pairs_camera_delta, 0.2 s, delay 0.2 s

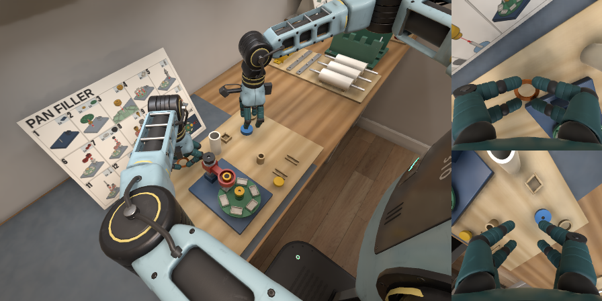R 77 -100 696, 4 61 79, -13 -78 61, 35, tips 19 -26 131, 19 26 131, -19 26 131, -19 -26 131. L -129 41 681, 3 61 79, 96 -24 15, 12, tips 19 14 109, 19 -14 109, -19 -15 109, -19 15 109. Base. Camera 608, -3 -61 -79

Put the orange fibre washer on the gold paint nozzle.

R: position x=+0 y=+0 z=+0 rotation rx=+0.1 ry=+0.0 rz=+0.0 grip=-1 thumb thumb_x=+0 thumb_y=+0 thumb_z=+0 index index_x=+0 index_y=+0 index_z=+0 middle middle_x=+0 middle_y=+0 middle_z=+0 ring ring_x=+0 ring_y=+0 ring_z=+0 | L: position x=+38 y=-37 z=-87 rotation rx=-0.7 ry=-2.5 rz=-3.9 grip=-12 thumb thumb_x=+0 thumb_y=-3 thumb_z=-2 index index_x=+0 index_y=+4 index_z=-2 middle middle_x=+0 middle_y=+4 middle_z=-2 ring ring_x=+0 ring_y=-4 ring_z=-2 | base forward=+0 left=+0 turn_left=+0.0
